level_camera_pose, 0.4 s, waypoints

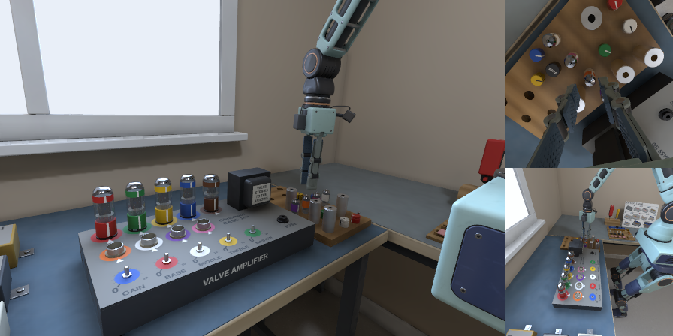R 156 185 650, -1 100 -1, 19 -1 -98, 32. Base. Camera 297, 1 24 97, 100 -5 0
R539546413499600499519499402032 B500500500

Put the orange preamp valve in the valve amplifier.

R539559412499600500519500402032
